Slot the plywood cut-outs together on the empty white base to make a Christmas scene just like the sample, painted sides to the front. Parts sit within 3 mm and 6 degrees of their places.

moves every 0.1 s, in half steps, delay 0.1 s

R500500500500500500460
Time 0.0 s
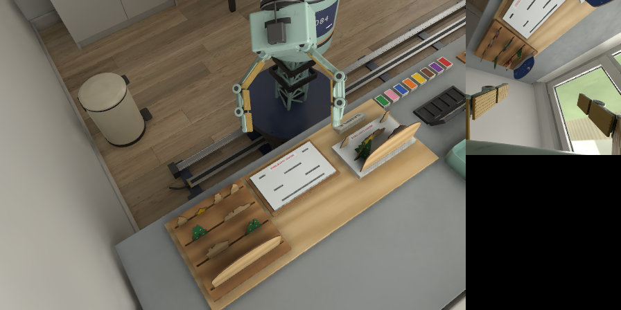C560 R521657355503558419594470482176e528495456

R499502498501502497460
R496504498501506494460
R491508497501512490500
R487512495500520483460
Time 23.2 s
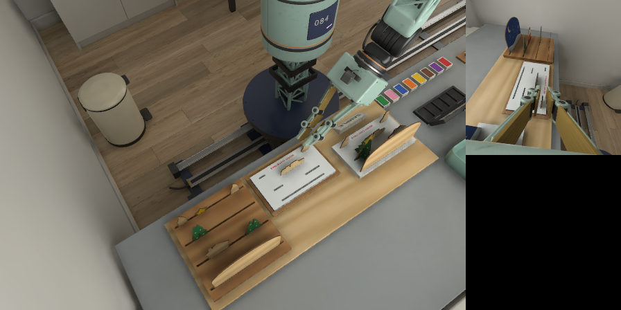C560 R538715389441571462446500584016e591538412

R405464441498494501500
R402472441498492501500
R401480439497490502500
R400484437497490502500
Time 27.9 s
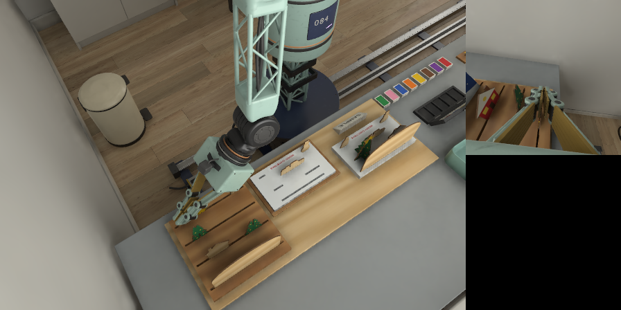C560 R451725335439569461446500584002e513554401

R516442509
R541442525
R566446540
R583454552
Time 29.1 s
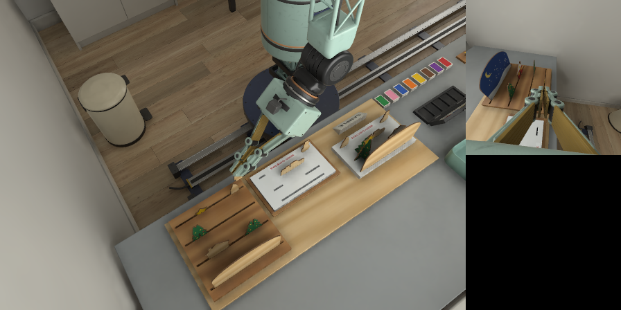C560 R494705361439568460445501584002e546530411

R559570537
R533570521
R517554510
R504532502
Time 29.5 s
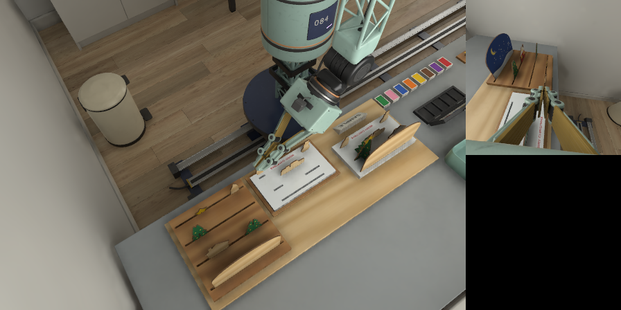C560 R507717369438568460446500584002e559541403

R500516500
hold
hold
R500500500
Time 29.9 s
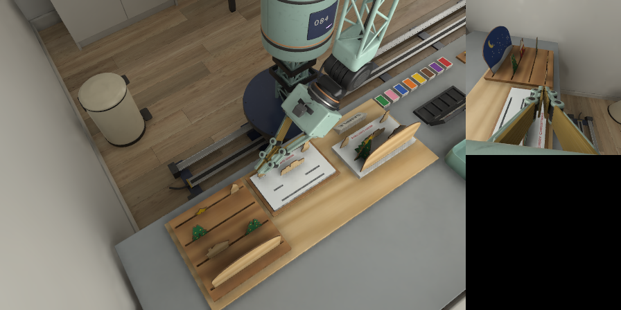C560 R508721369439569461446500584002e559545401

hold
hold
R500502500
R500506500
R500512500
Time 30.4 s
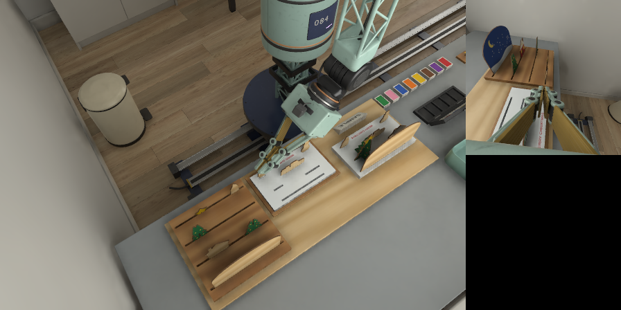C560 R508721369439569461446500584002e559545401

R500514500
R500514500
R500512500
hold
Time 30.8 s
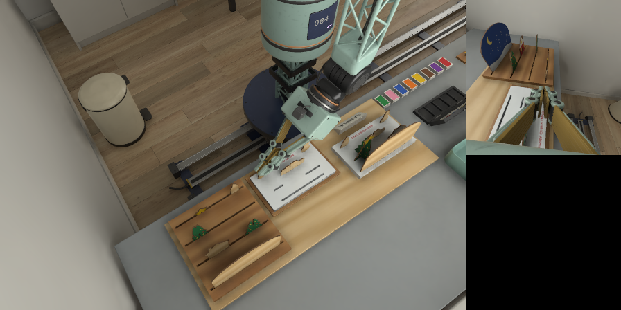C560 R508724369439569461446500584002e559548399

R502504499
hold
hold
hold
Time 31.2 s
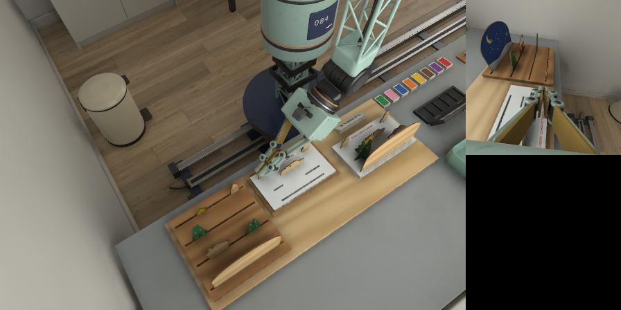C560 R508725369439569461446500584002e560549399

R500500500500500500510
hold
hold
hold
hold
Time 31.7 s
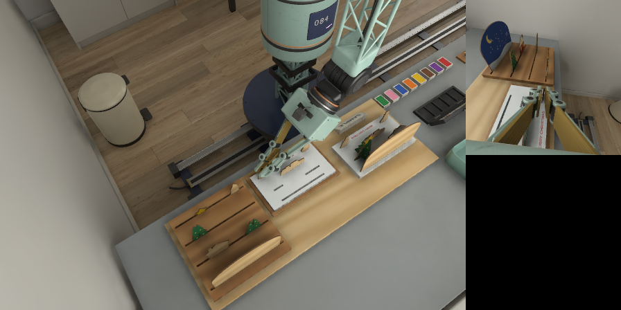C560 R508725369439569461446500584008e560549399

hold
R500498500
R500488500
R499472498
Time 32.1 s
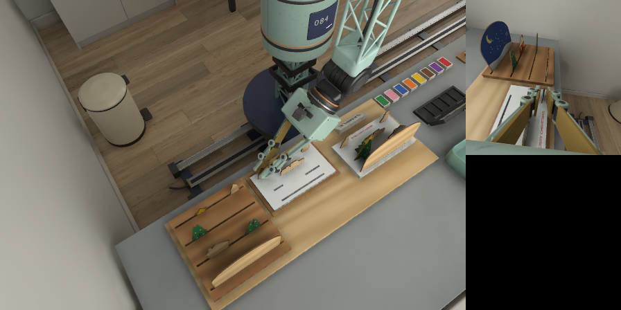C560 R508725369439569461446500584016e560549399

R499448498
R496430493
R488422475500498500500
R476426451500494500500
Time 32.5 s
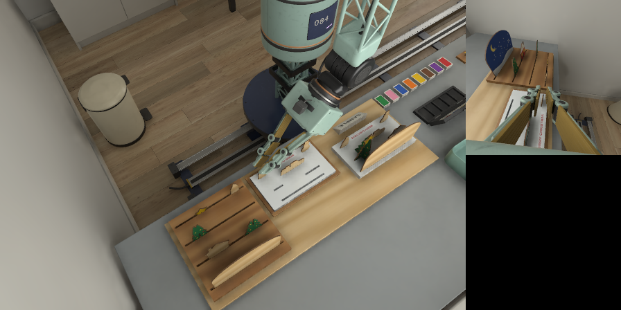C560 R508716368439569460446500584016e559540405

R465436430500492500500
R460446416500488500500
R457458408498488501500
R456466406498486501500
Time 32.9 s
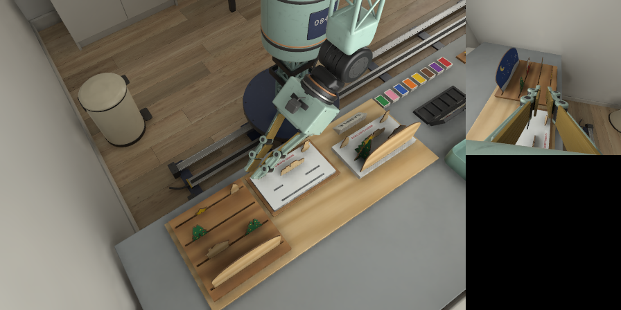C560 R501702356441569458441499581016e551528414

R455476405496486501500
R452484404496486501500
R452496404496486501500
R452506407496486501500
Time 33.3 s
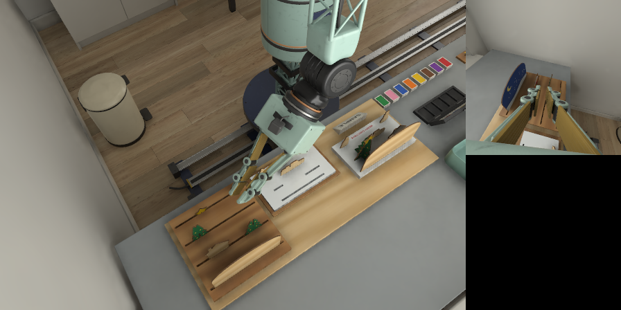C560 R493697339444569454436499577016e542527415

R455522419496488501500
R461534435
R474536457497494499500
R484530480
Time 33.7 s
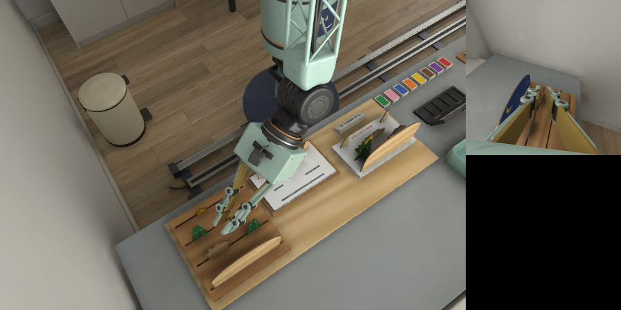C560 R483700320448569450430499572016e534534410

R493520493
R499514498
R501506502498498501500
R501502502
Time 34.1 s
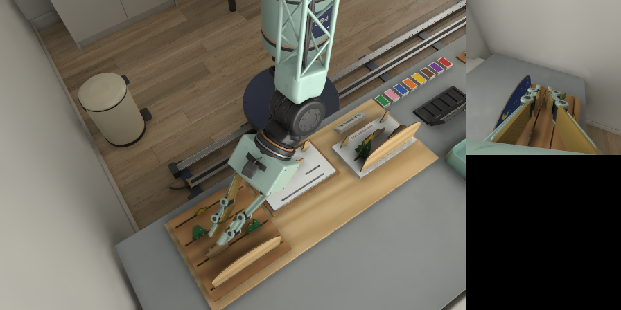C560 R481705317449568448429500571016e531538407

hold
hold
R498512497500510500500
R493528493500520500500
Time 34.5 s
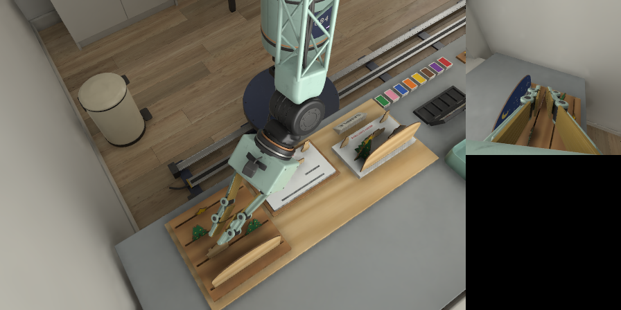C560 R481705317449568448429500570016e531539407

R491544490500530500500
R487552492501534502500
R489554491499524503500
R490554492
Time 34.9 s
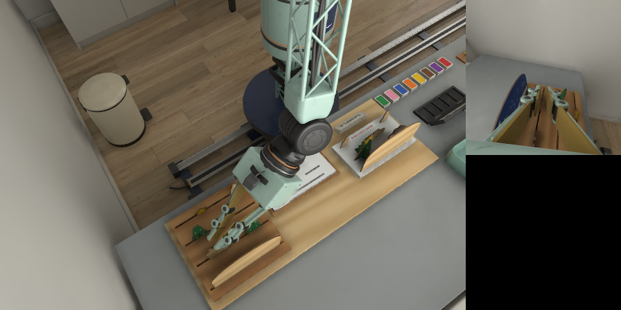C560 R479712315441568458442500582016e535547400

R492536496
R495518496
R499506498
hold
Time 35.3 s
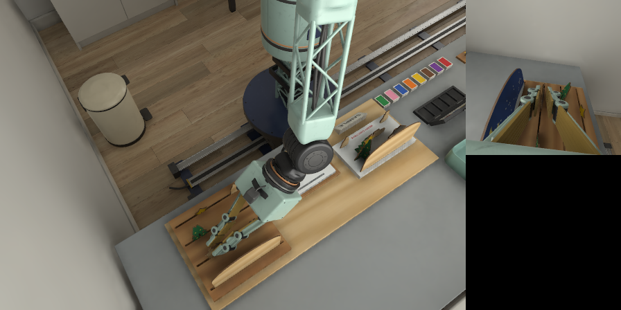C560 R477720314438567460446500584016e535555395

hold
hold
R500500500500500500484
hold
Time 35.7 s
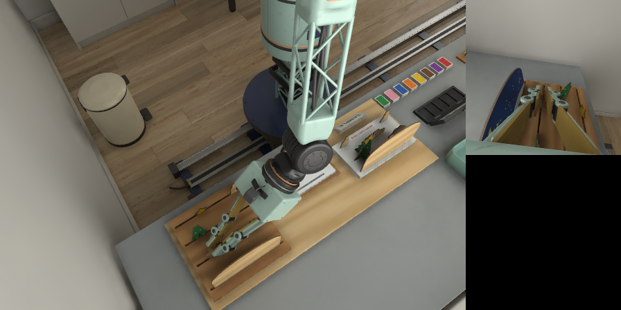C560 R477720314438568460446500584016e535555395

hold
hold
hold
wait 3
R500486500
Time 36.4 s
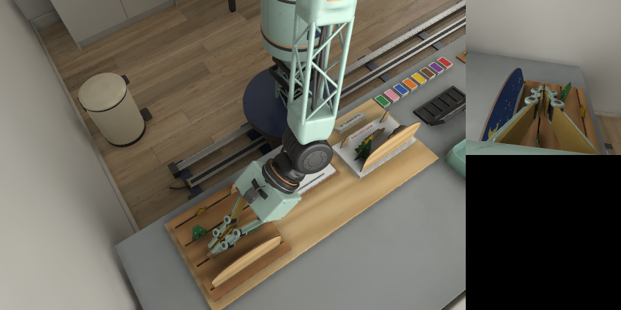C560 R477720314438567460446500584002e535555395

R500466500
R501436502
R506418506
R525414522
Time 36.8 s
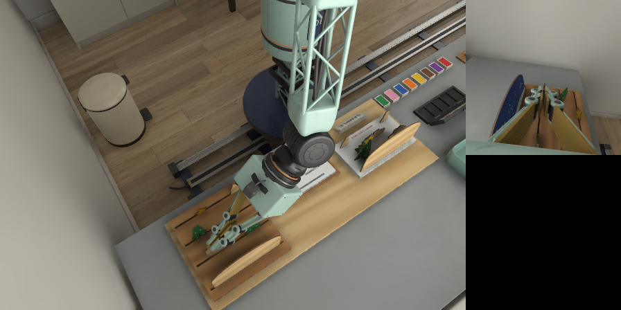C560 R477714314438567460446500584002e535550398

R546424539
R565448557
R579468570
R586486577
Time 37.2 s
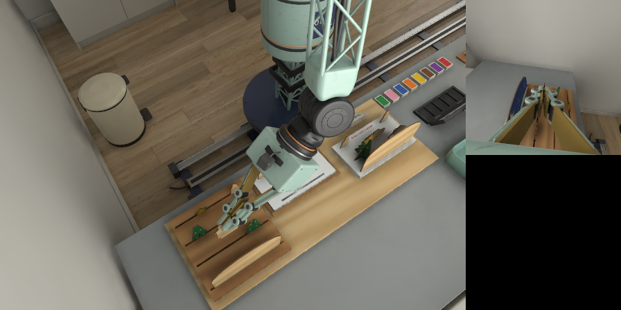C560 R487698323439567459445501583002e541536408

R590496579
R587508579
R587514579
R587518579
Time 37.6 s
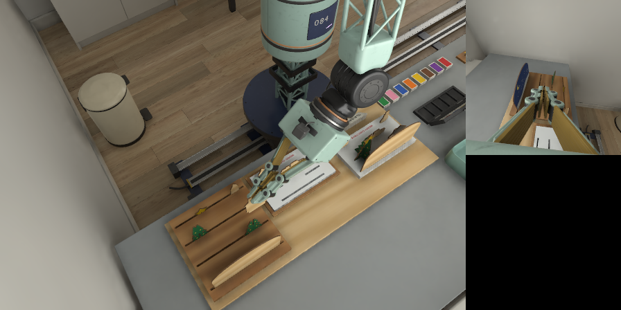C560 R505697339438567459445501584002e554529412

R587522579
R589528578
R587532576
R585536576
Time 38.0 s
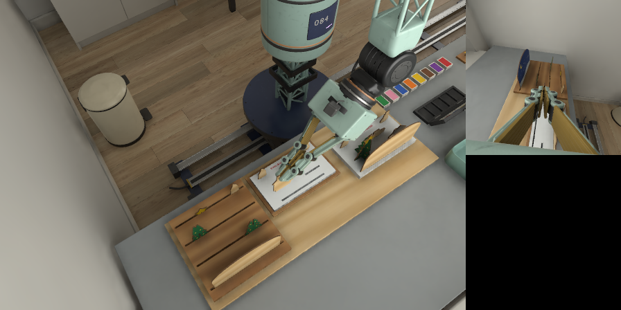C560 R521700352438567459445501584002e569529414

R582540575
R577546568
R569548562
R547546541
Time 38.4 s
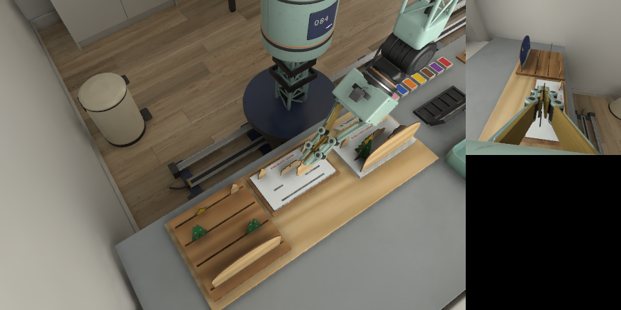C560 R539709369438567459445501584002e587534414

R526540524
R508530509
R502516503
hold
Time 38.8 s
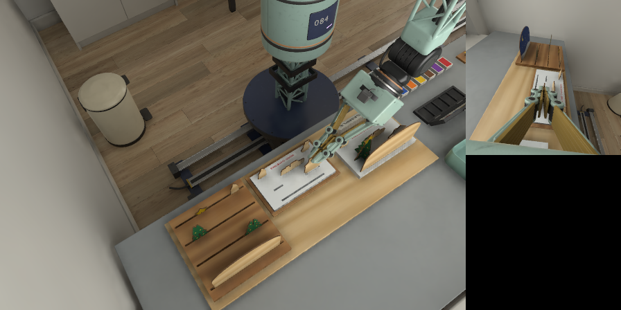C560 R544716373437567460446500584002e596541411

hold
hold
R500504500
R500508500
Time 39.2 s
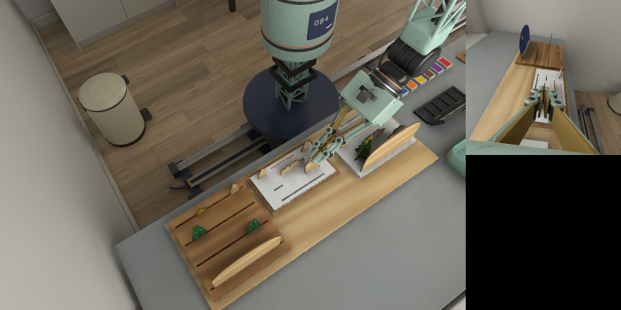C560 R544716373438568460446500584002e595541411

R500512500
R500514500
R500514500
R500512500
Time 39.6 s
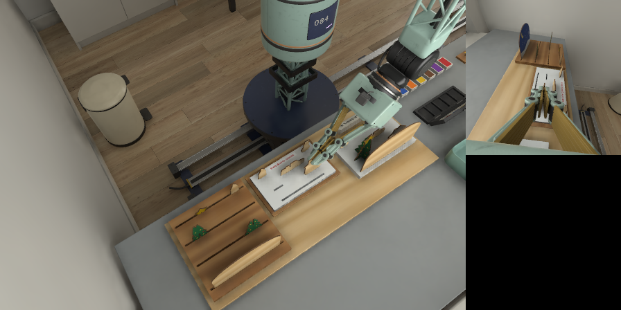C560 R544718373438567460446500584002e596543409

R500508500
hold
R500502500
hold
hold
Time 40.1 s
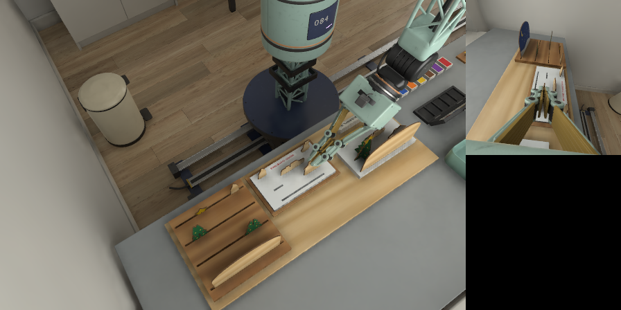C560 R544720373438567460446500584002e596545408

R500500500500500500510
hold
hold
hold
hold
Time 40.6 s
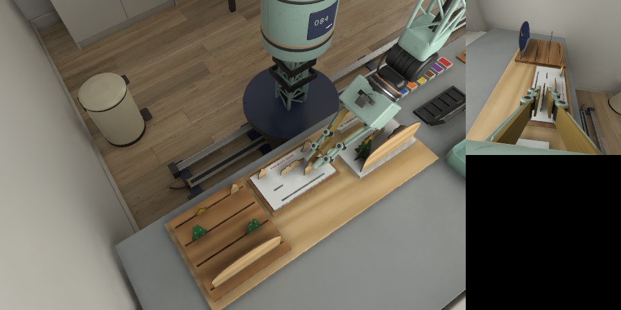C560 R544720373438567460446500584016e596545408

R500488500500500500492
R500472500
R499446498
R492428491
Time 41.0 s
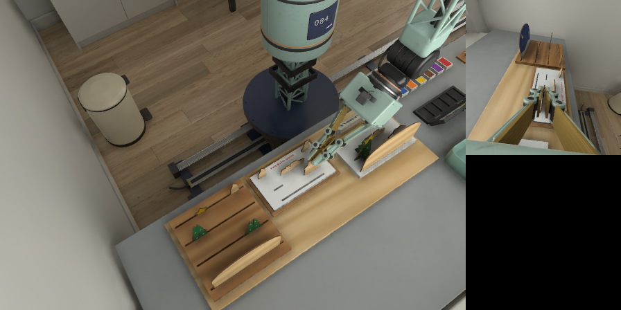C560 R544717373438567460446500584006e596543410

R472424473
R451432449
R436450430502500499500
R426462422501500497500
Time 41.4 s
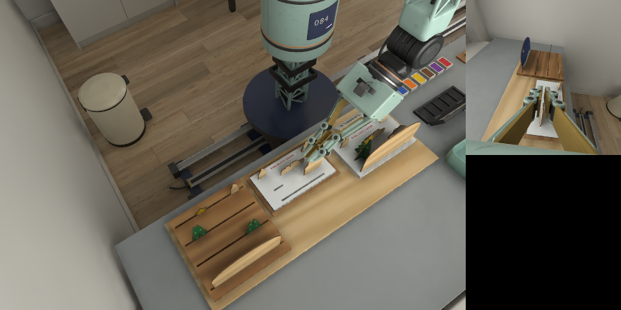C560 R538702366438568461446500584006e587529417

R423478417
R419488415
R421498415500498500500
R420504417
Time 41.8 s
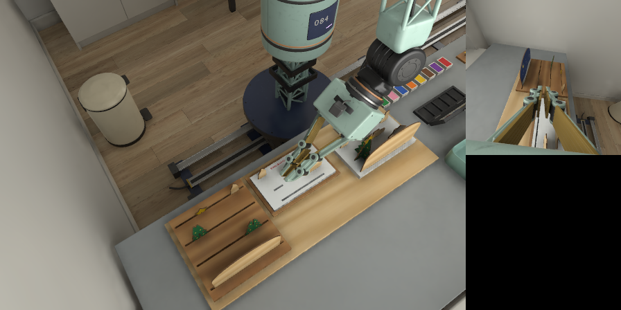C560 R522698349439570462446499584006e570526417

R426512422497498499500
R433522429
R451528449497498499500
R469526468
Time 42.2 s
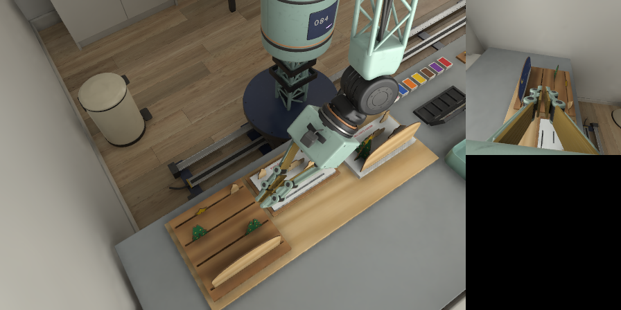C560 R507701334440571463447499585006e557531411

R487518487
R497512495
R499506498
R500502500
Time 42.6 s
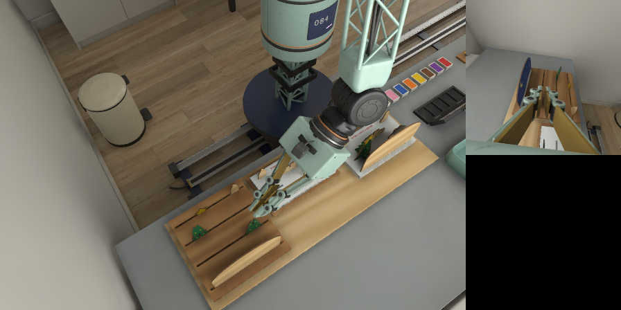C560 R504704331440570462446500584006e554535408

hold
hold
R498514497500500500510
R494528494
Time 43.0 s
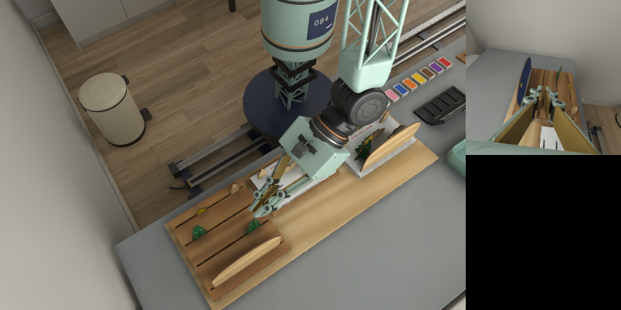C560 R504704331440570461446500584006e554535408

R487548492
R484558491
R486560490
R490552492
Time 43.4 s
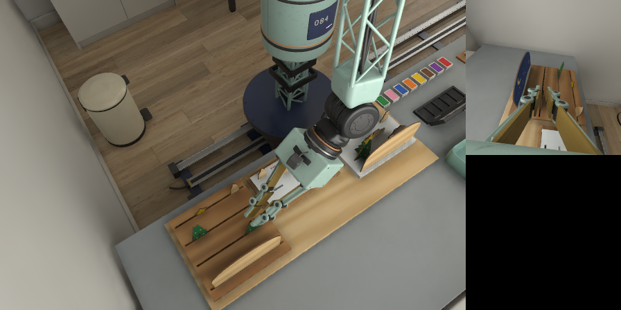C560 R501714330440570462446500584016e552542402

R492530496
R496516498
hold
hold
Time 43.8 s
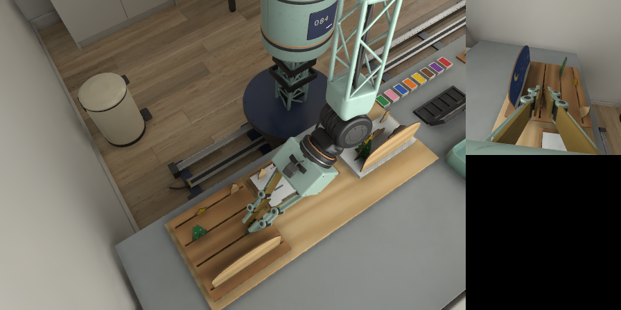C560 R500720329440570462446500584016e551549398

hold
R500500500
R500502500500500500484
hold
hold
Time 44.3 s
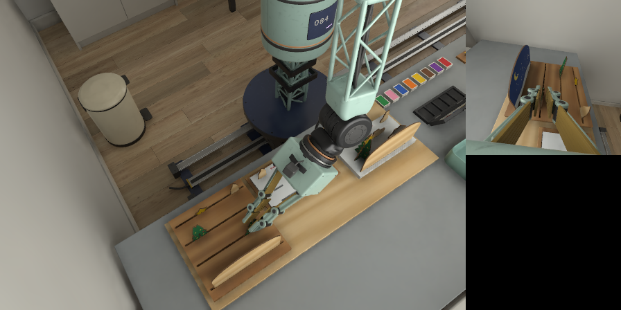C560 R500720329440570461446500584012e551549398

hold
hold
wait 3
R500488500
R500474500
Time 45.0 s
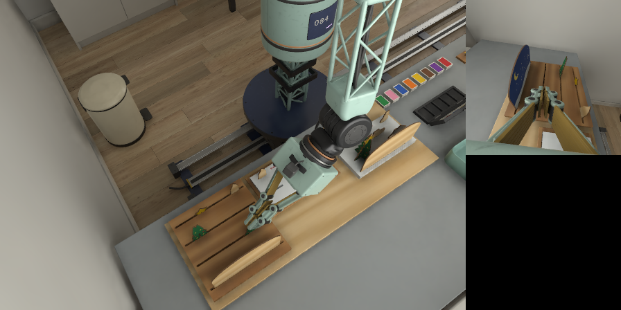C560 R500720329440570461446500584002e551549398

R501456502
R504446507
R516448528
R531456549
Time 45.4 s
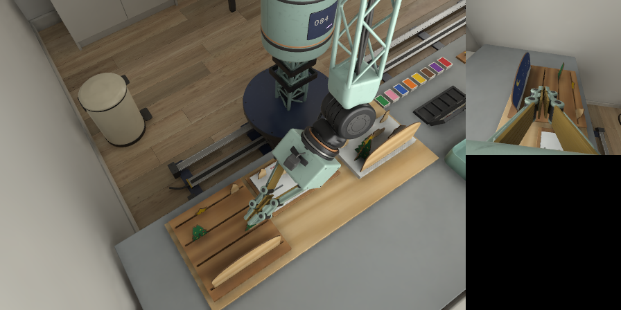C560 R501711330440570461446500584002e551543402

R542474570
R550488582
R553504590
R552516588
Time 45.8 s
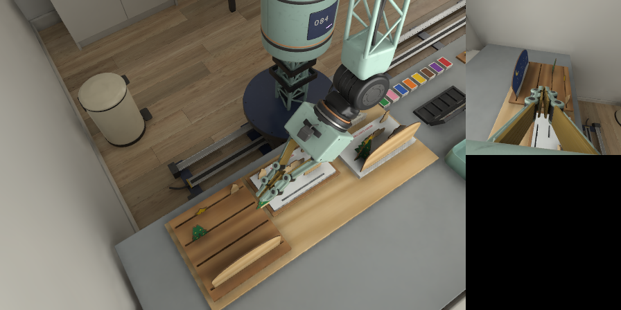C560 R510706344441570460445501583002e557534409

R544532576
R535540559
R522540536
R510534518
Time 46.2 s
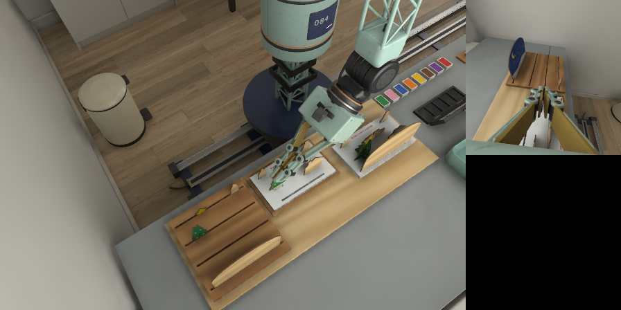C560 R518711357440569460445501584002e566536408

R501524504
R500512500
R500504500
hold
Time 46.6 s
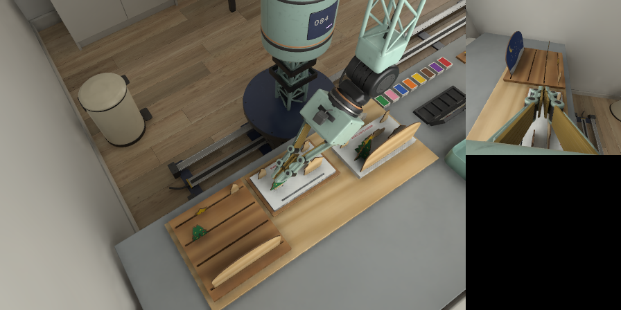C560 R519716359440570461446500584002e568540405

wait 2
R500502500
R500506500
R500512500
R500514500
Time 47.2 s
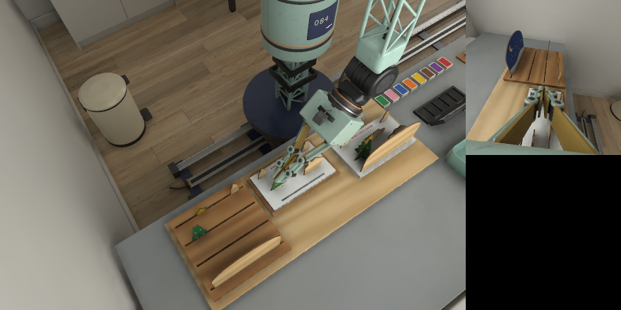C560 R519717359440570461446500584002e568540405

R500514500
R500512500
R500508500
hold
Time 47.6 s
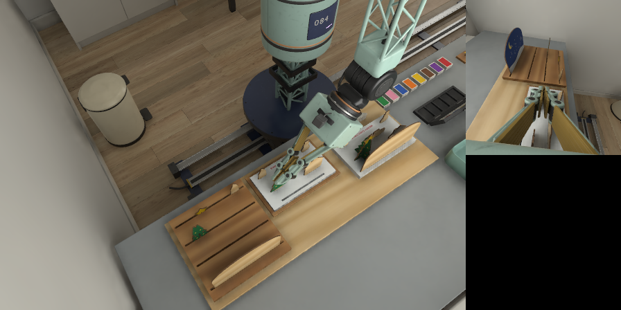C560 R519720359440570461446500584002e568543403

hold
R500500500500500500510
hold
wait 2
R500498500500500500505
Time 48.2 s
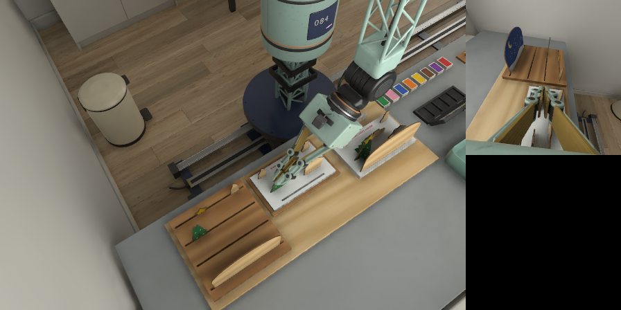C560 R519720359440570461446500584002e568543403

R500486500500500500494
R500468500
R497442499
R488426493
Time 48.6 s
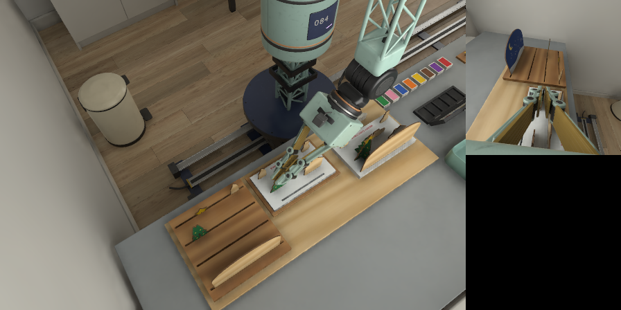C560 R519717359440570461446500584007e568541405

R464422479500496500500
R437432460500492500500
R414448447498490501500
R407462440498488501500
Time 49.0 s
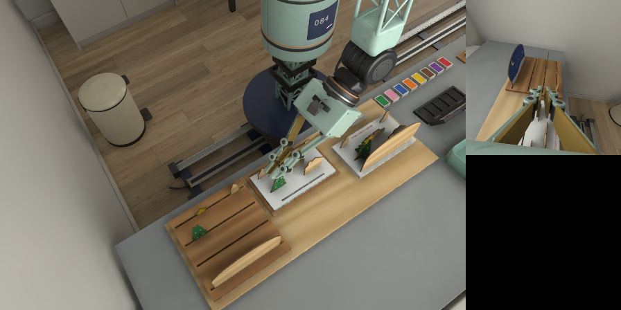C560 R512702355441570460443500582007e560528414

R403476438498486501500
R400484437497484502500
R400494437497484502500
R401502439497484502500
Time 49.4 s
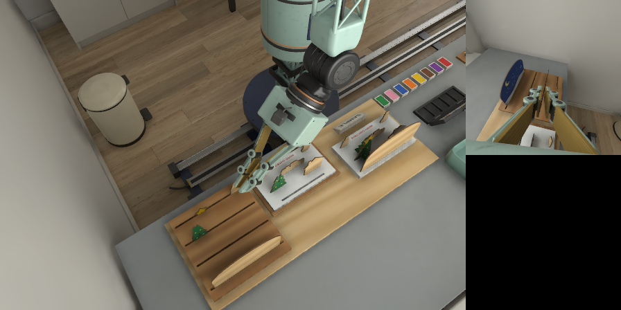C560 R493696343444570455436499577007e542525417

R405512441497486502500
R415520446496490501500
R440524461496494501500
R463526477
